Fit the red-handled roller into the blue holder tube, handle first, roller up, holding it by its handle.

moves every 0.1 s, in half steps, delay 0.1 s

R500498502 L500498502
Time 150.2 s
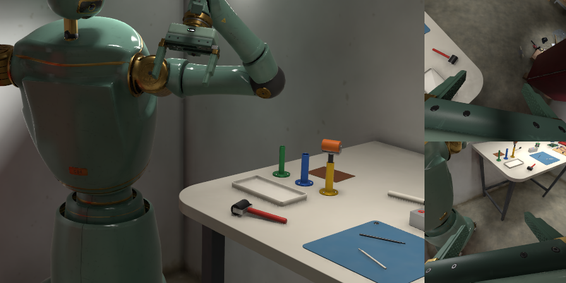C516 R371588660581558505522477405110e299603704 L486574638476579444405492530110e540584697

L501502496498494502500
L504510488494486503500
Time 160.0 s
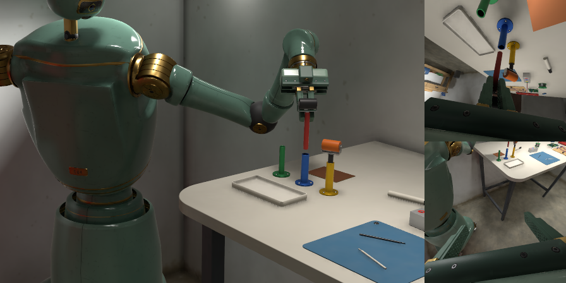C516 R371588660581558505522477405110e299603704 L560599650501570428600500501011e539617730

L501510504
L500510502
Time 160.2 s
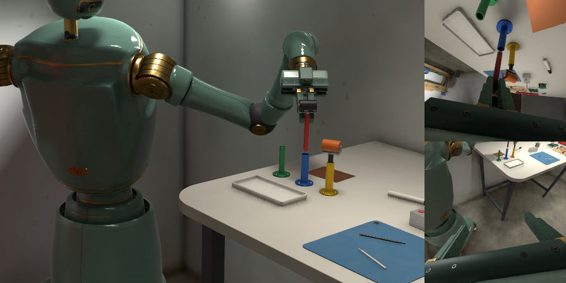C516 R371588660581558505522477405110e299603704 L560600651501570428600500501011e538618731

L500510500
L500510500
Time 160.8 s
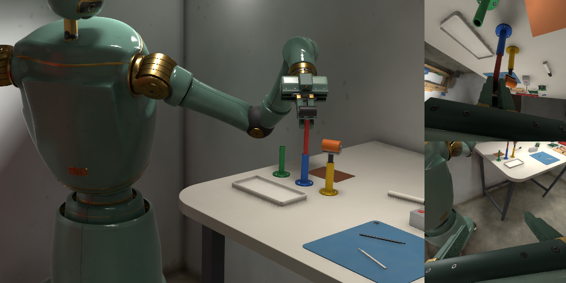C516 R371588660581558505522477405110e299603704 L560603651501570428600500501011e537620731

hold
L500514502
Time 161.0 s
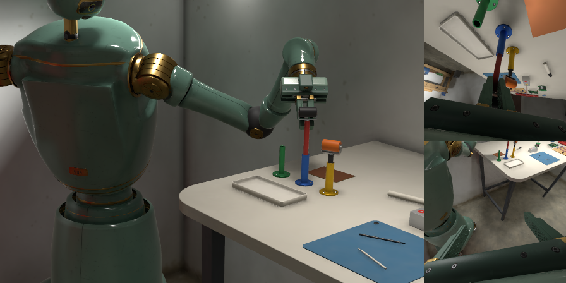C516 R371588660581558505522477405110e299603704 L560603651501570428600500501011e537620731

L500528502
L500540500
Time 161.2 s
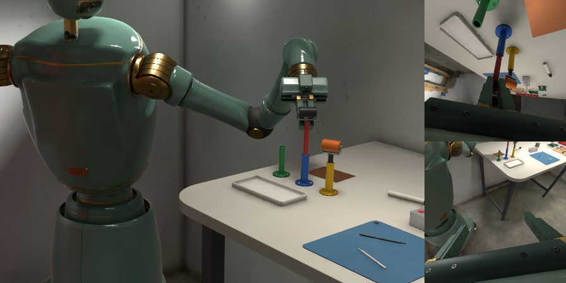C516 R371588660581558505522477405110e299603704 L560605651501570428600499501011e536622732

L500544500
L500544502
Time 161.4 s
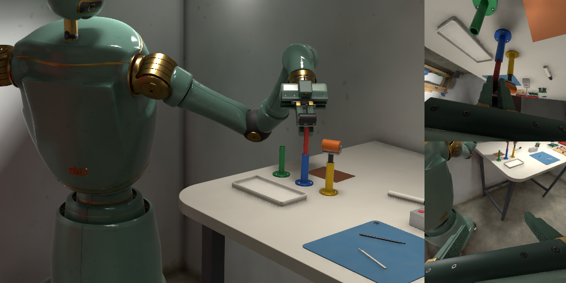C516 R371588660581558505522477405110e299603704 L560610651501570428600500501011e535625733

L500536502
L500524502
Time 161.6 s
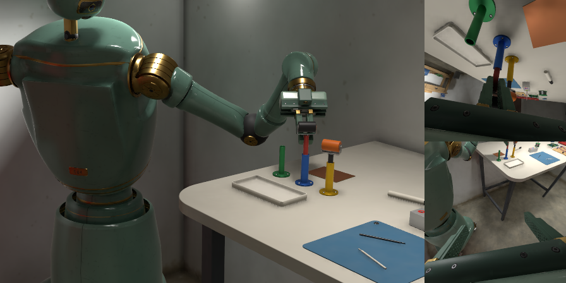C516 R371588660581558505522477405110e299603704 L560615651501569428600500501011e533628734

L500516502
L502508500
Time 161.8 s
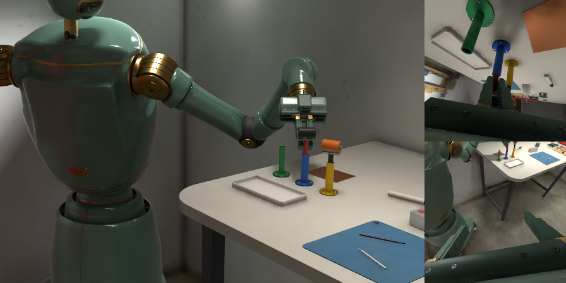C516 R371588660581558505522477405110e299603704 L560617651501570428600500501011e532629735

hold
hold
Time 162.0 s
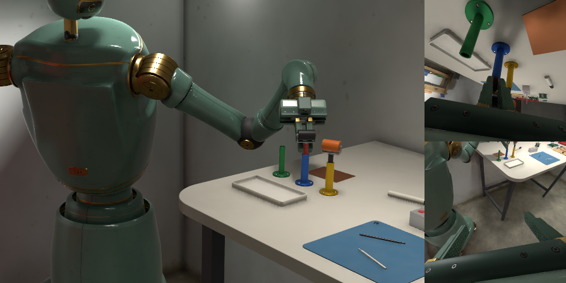C516 R371588660581558505522477405110e299603704 L561617651501570428600500501011e532629734

L500498502
L500498502500500500515
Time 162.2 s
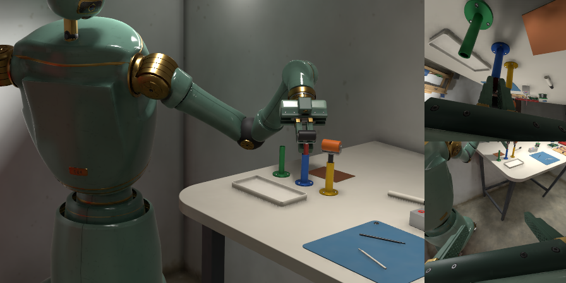C516 R371588660581558505522477405110e299603704 L561617651501570428600500501011e532629734

hold
hold
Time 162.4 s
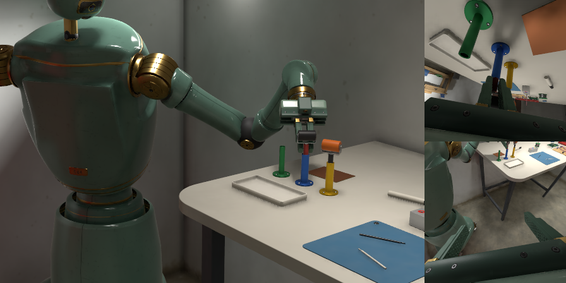C516 R371588660581558505522477405110e299603704 L561617651501570428600500501026e532629735

hold
L500498502500500500514
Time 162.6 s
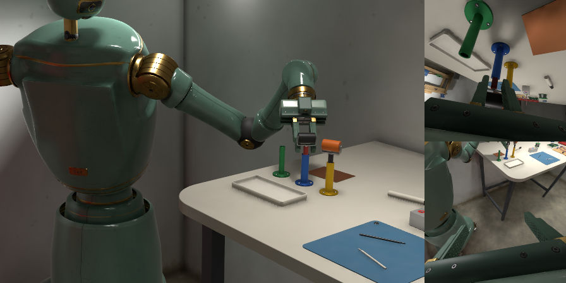C516 R371588660581558505522477405110e299603704 L561617651501570428600500501026e532629735

L499498504
L499496510500500500510
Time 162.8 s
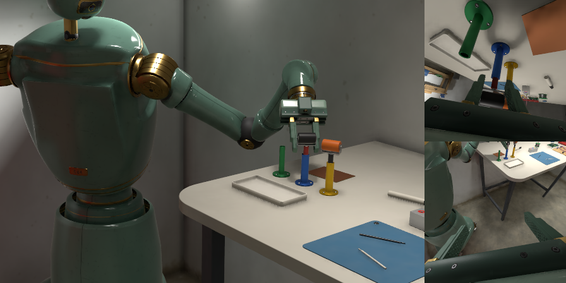C516 R371588660581558505522477405110e299603704 L560617651501570428600500501040e532629735

L499490524
L499480538500500500510
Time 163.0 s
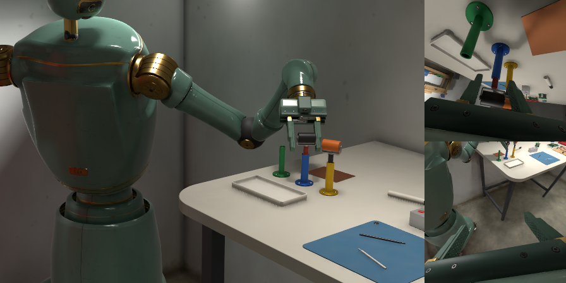C516 R371588660581558505522477405110e299603704 L560616654501570428600500501059e532629736

L499462554
L498446562
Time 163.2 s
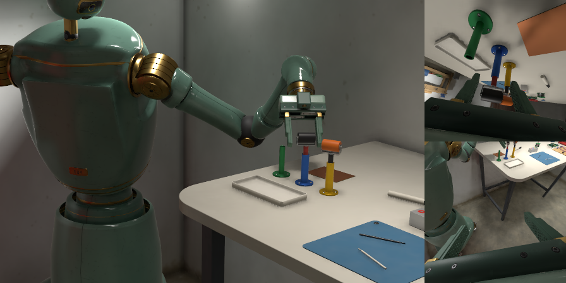C516 R371588660581558505522477405110e299603704 L560611660501570428600500501060e532627739

L498436564
L498432560
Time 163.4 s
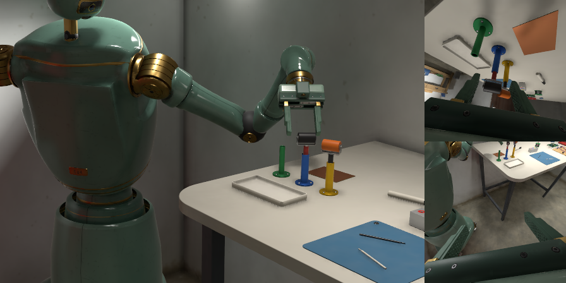C516 R371588660581558505522477405110e299603704 L560605667501570428600500501060e533624743

L498442546
L498458532
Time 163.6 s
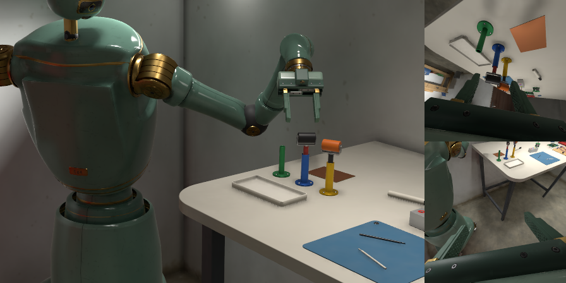C516 R371588660581558505522477405110e299603704 L560599671501570428600500501060e535620745

L500478516
L501490506
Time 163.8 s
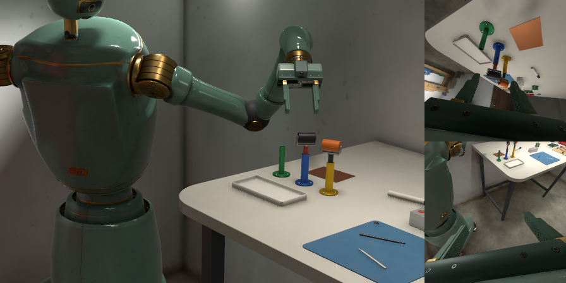C516 R371588660581558505522477405110e299603704 L560597672501570428600500501060e535618746

hold
hold
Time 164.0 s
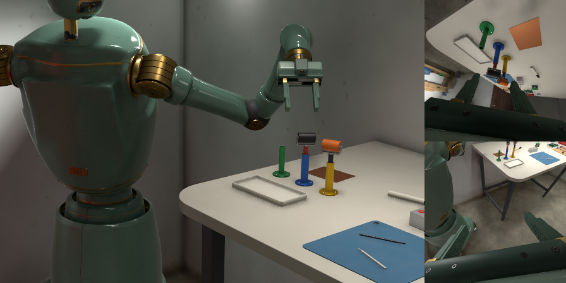C516 R371588660581558505522477405110e299603704 L560597672501570428600500501060e535618746

hold
hold
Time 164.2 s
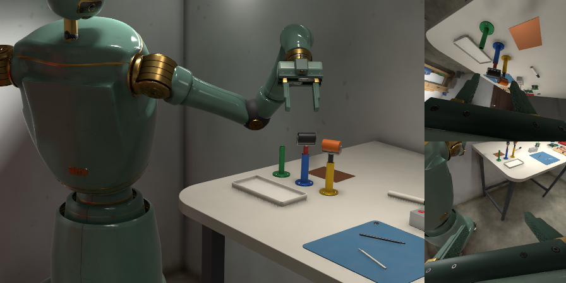C516 R371588660581558505522477405110e299603704 L560597672501570428600500501060e536618746

hold
hold
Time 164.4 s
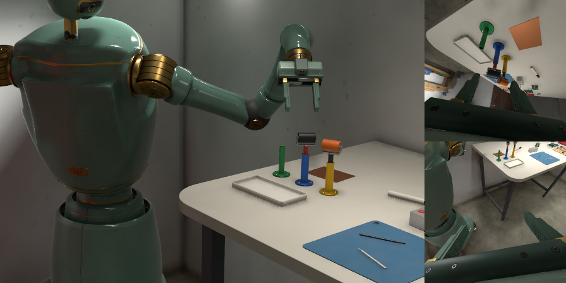C516 R371588660581558505522477405110e299603704 L560597672501570428600500501060e535618746

hold
hold
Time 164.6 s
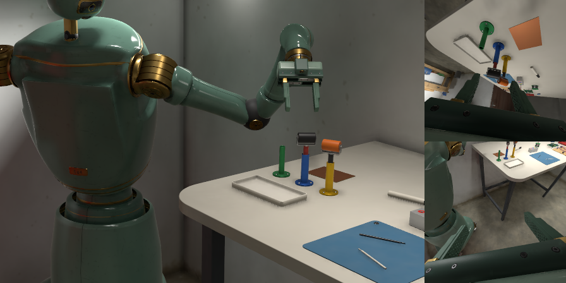C516 R371588660581558505522477405110e299603704 L560597672501570428600500501060e535618746

done
